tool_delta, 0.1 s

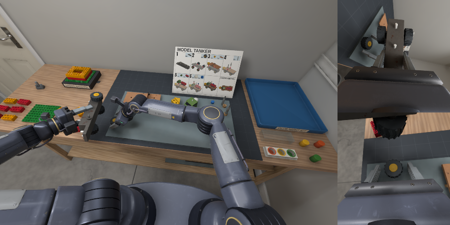R -289 644 446, -70 71 9, 13 0 99, 77. L -351 513 398, 66 27 70, 18 -96 20, 46. Base. Camera 1502, 0 79 61, 100 0 0

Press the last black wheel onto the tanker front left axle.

R500499500500500500460 L500501499500500500490 B500500500
